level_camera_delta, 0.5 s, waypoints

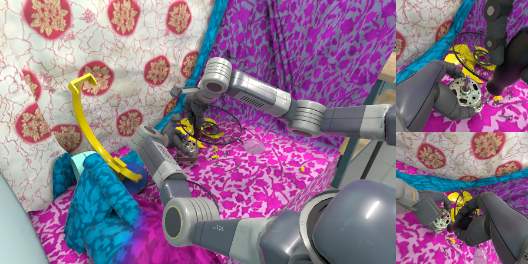R -17 489 723, -1 100 1, -39 -1 92, 17, tips 10 30 124, 23 58 125, 7 67 125, -10 43 56, -22 42 51. L -52 614 753, 62 76 18, 28 0 -96, 68, tips 15 -6 125, 23 -89 126, 6 -89 126, -11 -43 56, -22 -42 51. Camera 675, -1 59 81, 100 2 0

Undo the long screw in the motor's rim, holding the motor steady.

R508500498502475506499t499501500i500499500m501500500r500500500l500500500 L501499499500500500485t503457491i499521499m500524496r501500501l501501501
